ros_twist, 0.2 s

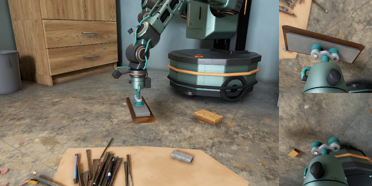R 457 37 277, 0 0 -100, 0 -100 0, 40. L 596 490 133, 0 1 -100, -5 -100 -1, 0. Camera 749 1234 411, -20 -93 -30, -98 21 -1

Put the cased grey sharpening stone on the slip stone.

right_twist: {linear: {x: 0.000, y: 0.000, z: 0.000}, angular: {x: 0.00, y: 0.00, z: 0.00}}
right_gripper: {position: 0.040}
left_twist: {linear: {x: -0.076, y: 0.191, z: 0.015}, angular: {x: 0.03, y: -0.01, z: 0.66}}
left_gripper: {position: 0.000}
